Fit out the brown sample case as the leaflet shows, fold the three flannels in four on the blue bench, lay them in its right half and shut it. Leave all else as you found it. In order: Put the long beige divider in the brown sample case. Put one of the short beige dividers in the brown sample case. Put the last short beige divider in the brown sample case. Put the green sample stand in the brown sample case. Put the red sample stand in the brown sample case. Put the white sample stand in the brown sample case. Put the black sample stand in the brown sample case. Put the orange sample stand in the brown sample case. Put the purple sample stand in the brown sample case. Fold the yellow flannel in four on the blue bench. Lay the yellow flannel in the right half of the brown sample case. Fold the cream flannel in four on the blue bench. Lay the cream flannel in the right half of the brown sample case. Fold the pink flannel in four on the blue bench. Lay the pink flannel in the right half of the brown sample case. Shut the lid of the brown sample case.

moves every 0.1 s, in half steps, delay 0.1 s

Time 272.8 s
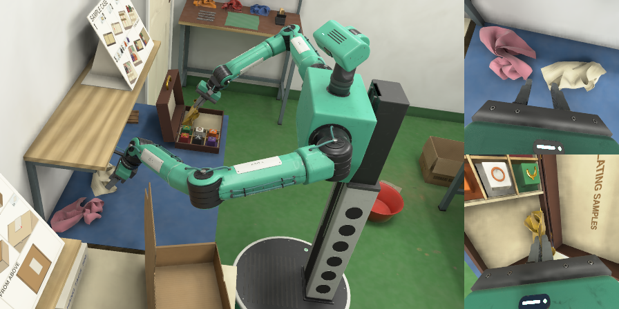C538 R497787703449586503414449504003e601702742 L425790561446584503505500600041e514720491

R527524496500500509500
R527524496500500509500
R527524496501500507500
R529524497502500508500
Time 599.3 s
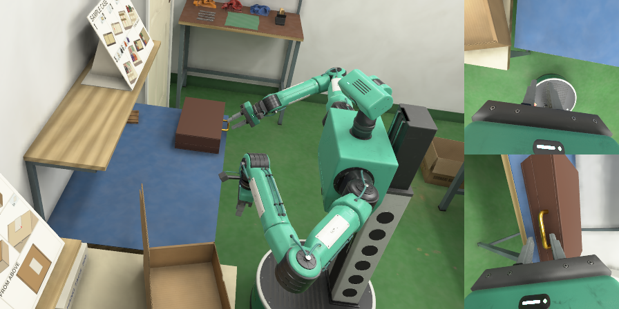C538 R539793688418556487443418503033e665746739 L544774524489599501505500600022e578734436

hold
hold
hold
R511490501500500500540 L503498499500500500540
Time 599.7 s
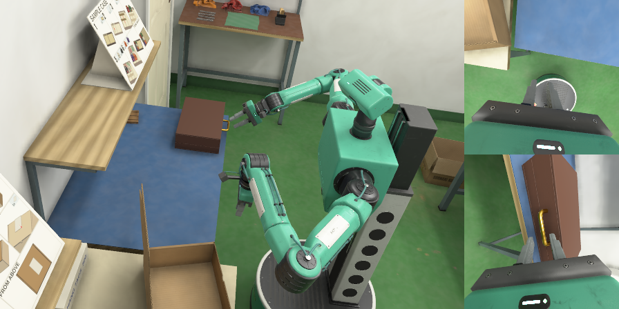C538 R540793689418556487443418503033e666746739 L544774524489599501505500600022e578734436

R521478502500500500540 L503498499500500500540
R528468504502500501540 L503498499500500500540
R529464504502500501529 L503498499500500500540
R528462506500502491500 L501500498500500500525
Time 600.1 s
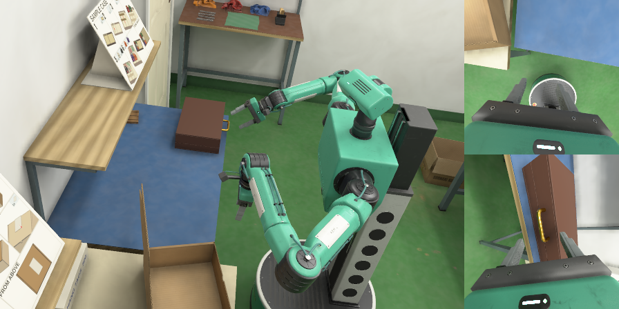C538 R545787690418556487443418502087e673747737 L544774524489599501505500600084e578734436

R526462507501504482500
R521464507502504479500
R520466506502502479500
R520464506501502478500
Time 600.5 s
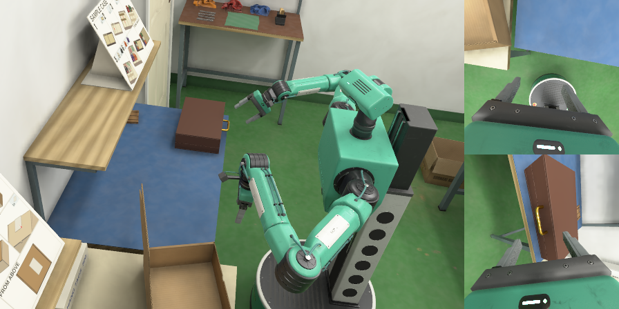C538 R550780691427568490432427503087e674746737 L544774524489599501505500600088e578734436

R519466508501504478500
R515468506501504480500
R512472504501502480500
R508478502501502485500
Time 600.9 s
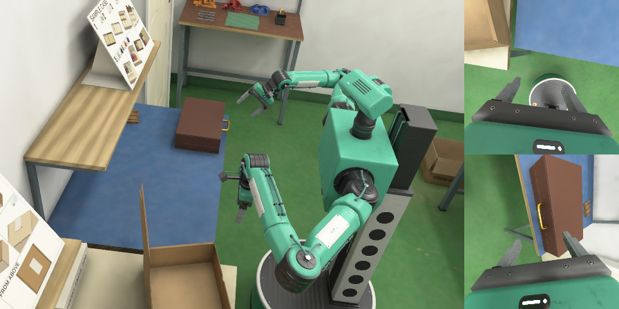C538 R553774693437577492422437504087e671745738 L544774524489599501505500600088e578734436

R505484503501502489500
L503498499
R503496499
R503498499500500500500
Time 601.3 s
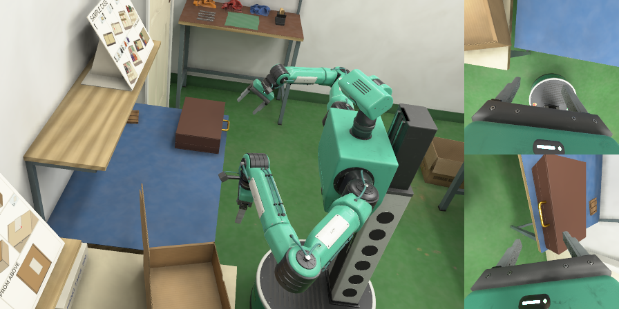C538 R554771693442581493418443504087e667744739 L544774524489599501505500600088e578734436

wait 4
R503500499
L502500496
hold
hold
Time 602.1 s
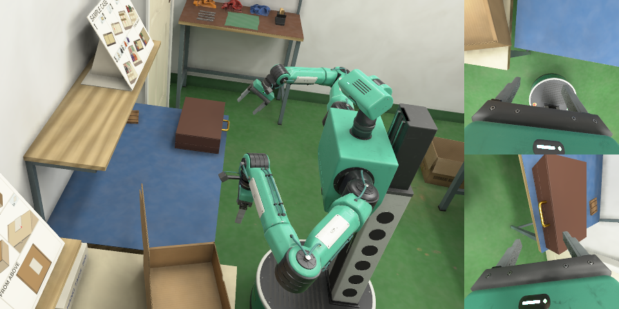C538 R554772693442581493418443504087e667744739 L544774524489599501505500600088e578734436

R500498500
L496500498499498502500
L487506495496496500500
L475514491493492501500
